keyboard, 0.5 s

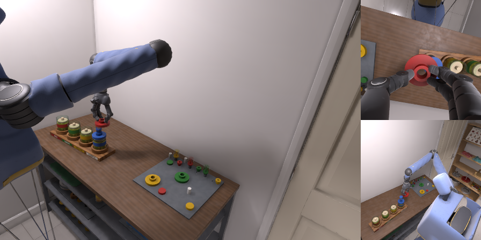R -417 655 1273, -2 100 1, -88 -2 47, 31, tips 0 -27 176, 15 27 178, -15 26 178. Base. Camera 951, 4 44 90, 99 -10 0

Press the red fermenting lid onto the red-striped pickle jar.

> a99 r1 w66 x15 index 0 -1 0
